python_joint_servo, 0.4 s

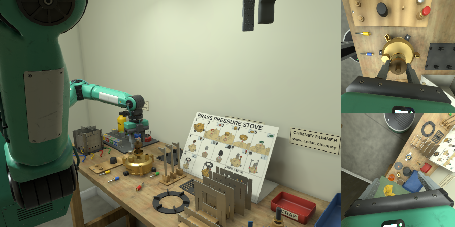R joints 2 147 6 66 -37 115 -149, 402 -532 602, 0 0 -100, 65 76 0, 110. L joints 109 46 -107 115 -79 82 154, 517 198 134, 0 0 -100, 100 -3 0, 45. Torso joints 602. Base. Camera 36 -802 548, 55 80 -23, 82 -57 -4
right.servo_j([0.042, 2.562, 0.103, 1.152, -0.642, 2.010, -2.597])
right.gripper.move(0.110)
left.servo_j([1.908, 0.807, -1.871, 2.004, -1.382, 1.426, 2.693])
left.gripper.move(0.045)
torso.move(0.602)
base.move(0.000, 0.000, 0.000)

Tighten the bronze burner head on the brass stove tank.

right.servo_j([0.039, 2.563, 0.104, 1.149, -0.642, 2.011, -2.598])
left.servo_j([1.862, 0.813, -1.817, 1.998, -1.401, 1.461, 1.718])
left.gripper.move(0.036)
